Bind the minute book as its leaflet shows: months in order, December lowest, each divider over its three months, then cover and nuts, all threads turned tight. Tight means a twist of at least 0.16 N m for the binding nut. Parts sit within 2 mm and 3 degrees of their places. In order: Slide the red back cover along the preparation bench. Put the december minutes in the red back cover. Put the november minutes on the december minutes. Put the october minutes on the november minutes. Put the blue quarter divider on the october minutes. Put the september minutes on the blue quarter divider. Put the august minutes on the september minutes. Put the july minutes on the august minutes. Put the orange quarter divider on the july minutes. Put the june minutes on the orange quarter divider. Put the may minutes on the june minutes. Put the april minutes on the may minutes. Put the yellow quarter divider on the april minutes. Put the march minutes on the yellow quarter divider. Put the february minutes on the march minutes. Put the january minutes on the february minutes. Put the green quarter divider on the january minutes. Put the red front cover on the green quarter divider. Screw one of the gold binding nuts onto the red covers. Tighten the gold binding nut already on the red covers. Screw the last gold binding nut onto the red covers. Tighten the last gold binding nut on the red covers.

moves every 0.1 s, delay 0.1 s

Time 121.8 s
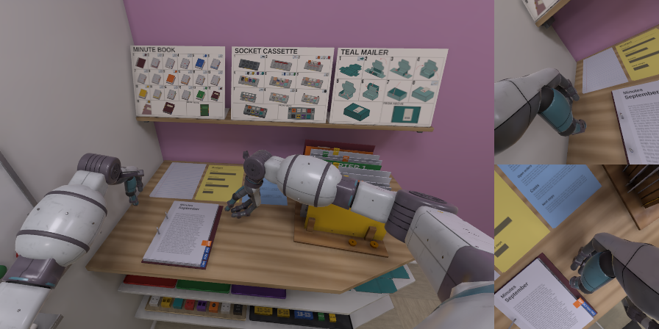C533 R486654408429569487565572524015t522540653i534575654m509575654e599590340 L387640411499600506526506403052t521478653i530406654m506406654e389612271 E474534

R538477509512479486500
R538476509512479486500
R538476509511479486500
R538477509511479486500e522475496
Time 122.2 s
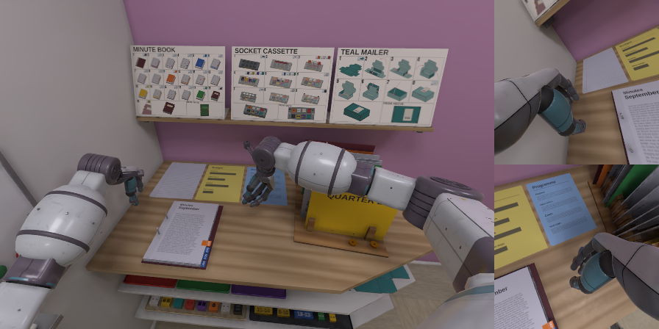C533 R505644412452586481564549559015t522540653i534575654m509575654e607581339 L387640411499600506526506403052t521478653i530406654m506406654e389612271 E474534

R538478508511479487500
R537477508512479487500
R538477507512480487500
R538477507512480487500
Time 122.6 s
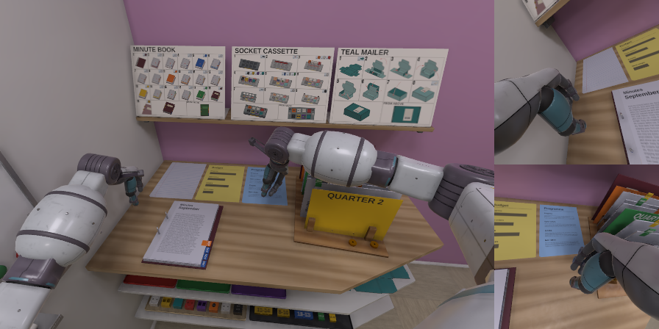C533 R520636415473595484552528581015t522540653i534575654m509575654e618571335 L387640411499600506526506403052t521478653i530406654m506406654e389612271 E474534

R538479507511480487500
R536482506510481488500
R534485504509484490500
R529490502507489493500
